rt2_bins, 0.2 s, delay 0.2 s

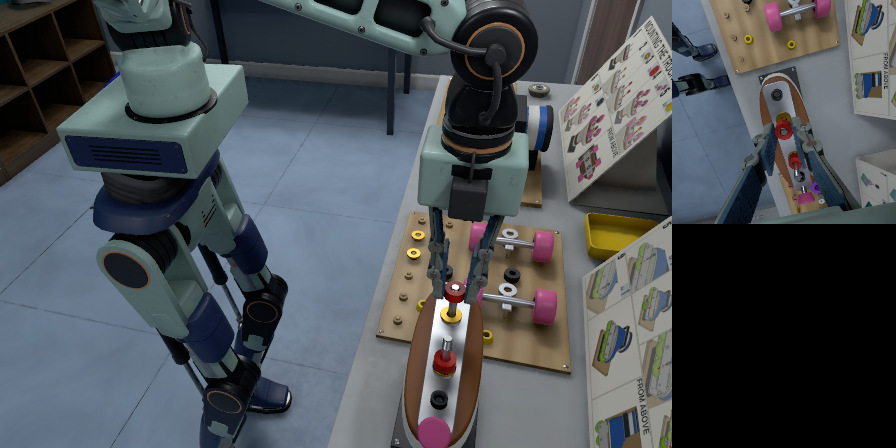R 501 -299 248, 0 0 -100, 100 -9 0, 23. Base. Camera 462 -741 684, -17 76 -63, 98 18 -4

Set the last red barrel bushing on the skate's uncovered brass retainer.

0 128 128 121 128 128 128 255 128 128 128
